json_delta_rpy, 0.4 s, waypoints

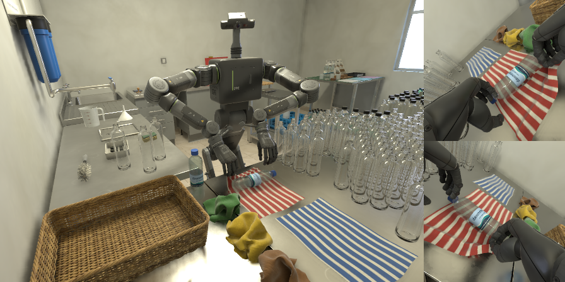R 397 -246 63, -1 13 -99, 99 17 1, 0, tips 17 51 119, 21 57 125, 4 56 124, -13 53 121, -28 55 110. L 400 -69 82, 4 -6 -100, -99 15 -5, 39, tips 15 -20 124, 21 -74 125, 4 -74 125, -12 -74 121, -28 -77 109. Base. Camera 1219 -685 604, -85 36 -38, 40 91 -4

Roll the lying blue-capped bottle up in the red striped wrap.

{"right": {"position": {"x": -4.5, "y": -7.0, "z": 0.0}, "rotation": {"roll": 0.5, "pitch": -0.3, "yaw": 0.0}, "thumb": {"thumb_x": 1.7, "thumb_y": 12.2, "thumb_z": -6.3}, "index": {"index_x": -1.0, "index_y": -13.3, "index_z": -5.3}, "middle": {"middle_x": 0.4, "middle_y": -5.6, "middle_z": -2.5}, "ring": {"ring_x": 0.0, "ring_y": -0.1, "ring_z": 0.0}, "little": {"little_x": 0.1, "little_y": 0.0, "little_z": 0.0}}, "left": {"position": {"x": -4.9, "y": -7.4, "z": 1.5}, "rotation": {"roll": 0.5, "pitch": -0.3, "yaw": 0.0}, "thumb": {"thumb_x": 0.1, "thumb_y": 0.2, "thumb_z": 0.0}, "index": {"index_x": 0.0, "index_y": -0.1, "index_z": 0.0}, "middle": {"middle_x": 0.0, "middle_y": -0.1, "middle_z": 0.0}, "ring": {"ring_x": 0.0, "ring_y": -0.1, "ring_z": 0.0}, "little": {"little_x": 0.0, "little_y": -0.2, "little_z": 0.0}}, "base": {"forward": -35.7, "left": -66.6, "turn_left": 9.1}}
